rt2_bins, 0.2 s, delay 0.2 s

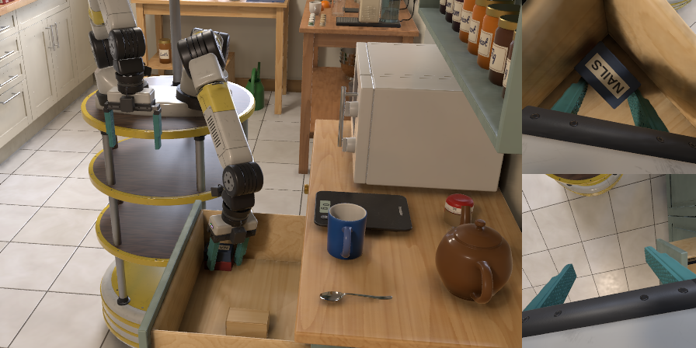R 512 38 276, 0 0 -100, 0 100 0, 110. L 660 295 25, -14 -20 -97, -55 83 -10, 64. Camera 1997 529 916, -90 -10 -43, -11 99 1

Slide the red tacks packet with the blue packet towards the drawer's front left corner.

0 128 128 128 128 128 128 0 127 128 128 128 128 128 107
